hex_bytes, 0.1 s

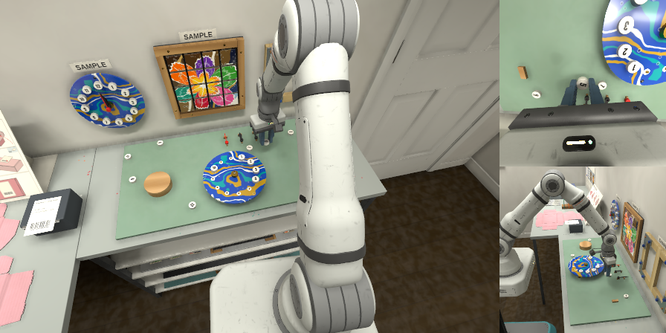R 60 664 614, 0 100 1, -93 1 -38, 22. Base. Head -7 53. Camera 747, 0 80 60, 100 0 0

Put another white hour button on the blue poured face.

8F18828028048089F8FFF800800800800800
